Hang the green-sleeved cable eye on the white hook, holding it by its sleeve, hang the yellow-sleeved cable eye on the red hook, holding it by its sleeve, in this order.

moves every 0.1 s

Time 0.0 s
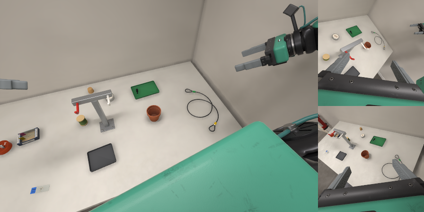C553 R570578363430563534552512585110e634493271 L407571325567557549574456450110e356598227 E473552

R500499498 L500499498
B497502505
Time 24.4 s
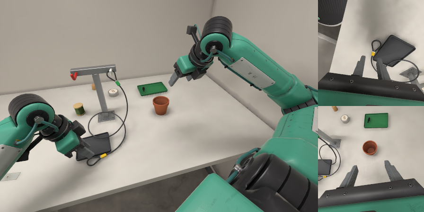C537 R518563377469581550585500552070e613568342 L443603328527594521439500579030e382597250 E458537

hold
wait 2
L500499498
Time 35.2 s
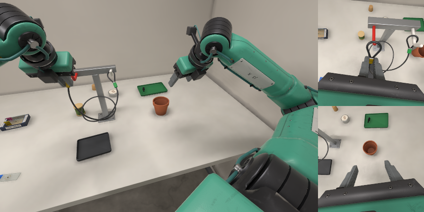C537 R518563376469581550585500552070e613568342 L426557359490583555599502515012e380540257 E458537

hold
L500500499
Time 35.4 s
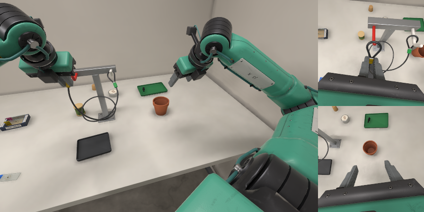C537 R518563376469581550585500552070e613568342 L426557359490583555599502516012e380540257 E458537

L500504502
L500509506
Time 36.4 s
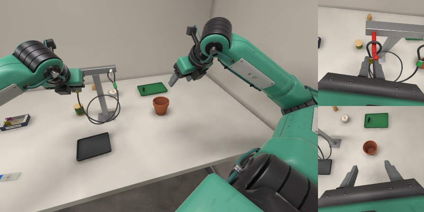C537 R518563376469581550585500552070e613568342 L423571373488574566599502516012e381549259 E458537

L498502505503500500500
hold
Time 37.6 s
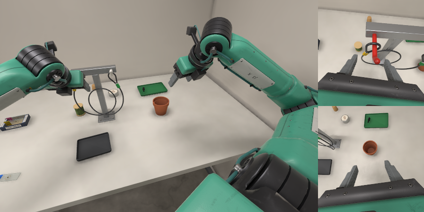C537 R518563376469581550585500552070e613568342 L423572374488572568599502516070e381551259 E458537

hold
L501495494
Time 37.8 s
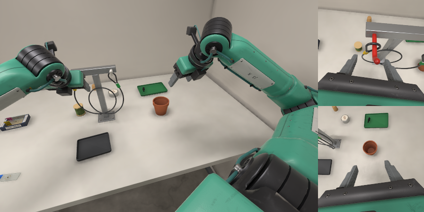C537 R518563376469581550585500552070e613568342 L423572374488572568599502516070e381551259 E458537

L502489489
L501482481499500500500
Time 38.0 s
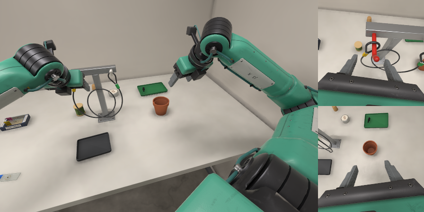C537 R518563376469581550585500552070e613568342 L423570372487572568599502516070e380550258 E458537

L501478474497500499500
L497476467495500499500
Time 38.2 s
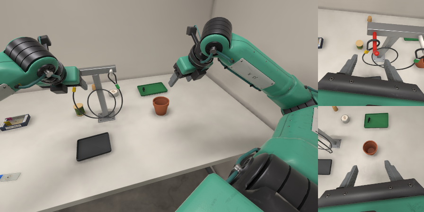C537 R518563376469581550585500552070e613568342 L423567369488573567599502516070e378547256 E458537

L493476461494500499500
L490478460494500499500
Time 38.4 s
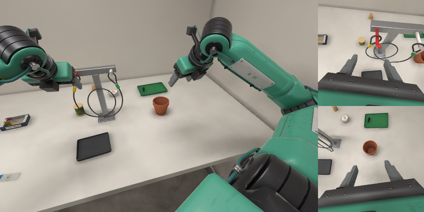C537 R518563376469581550585500552070e613568342 L422561360488576564599502516070e375544253 E458537

L489482462494500499500
L489486467494500499500
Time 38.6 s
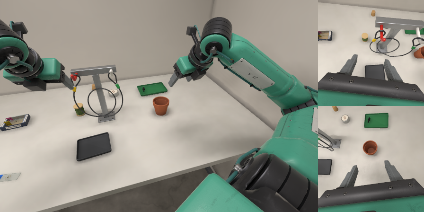C537 R518563376469581550585500552070e613568342 L420557352489579561599502516070e372542248 E458537

L491488471494500499500
L493489477496500499500
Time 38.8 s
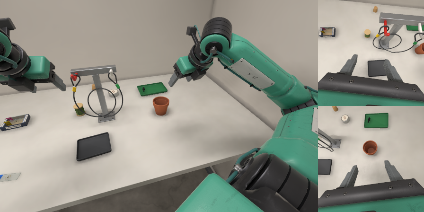C537 R518563376469581550585500552070e613568342 L418555346489581557599502516070e370540245 E458537

L494492482497500499500
L496495487
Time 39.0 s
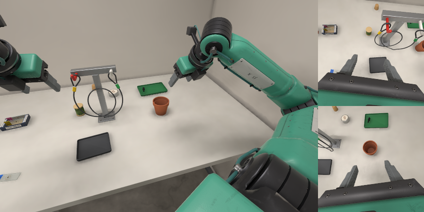C537 R518563376469581550585500552070e613568342 L416553343490582556599501516070e368540243 E458537

hold
L500499498
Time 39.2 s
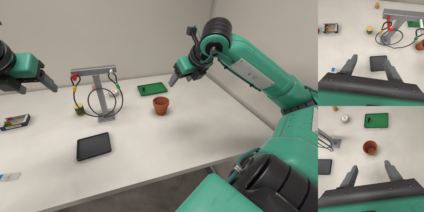C537 R518563376469581550585500552070e613568342 L416553341490583555599501516070e368539242 E458537

hold
hold
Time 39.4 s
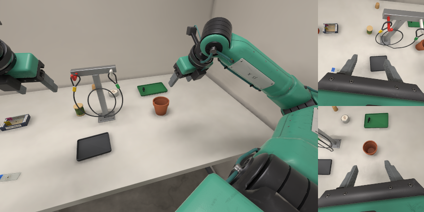C537 R518563376469581550585500552070e613568342 L416553342490583555599501516070e368539242 E458537

hold
hold
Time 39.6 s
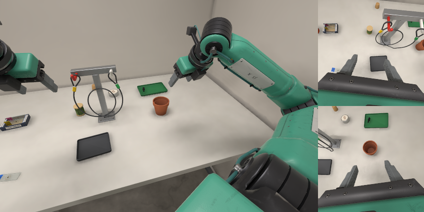C537 R518563376469581550585500552070e613568342 L416553342490583555599501516070e368539242 E458537

hold
hold
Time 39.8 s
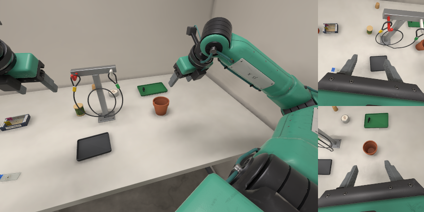C537 R518563376469581550585500552070e613568342 L416553342490583555599501516070e368539242 E458537

hold
hold
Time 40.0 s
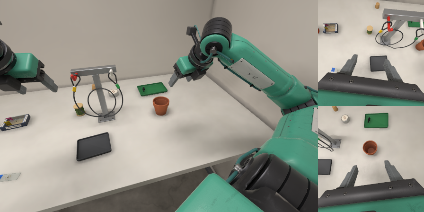C537 R518563376469581550585500552070e613568342 L416553342490583555599501516070e368539242 E458537

hold
hold
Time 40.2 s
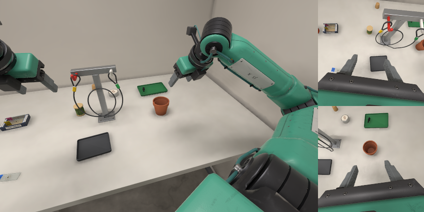C537 R518563376469581550585500552070e613568342 L416553342490583555599501516070e368539242 E458537

done
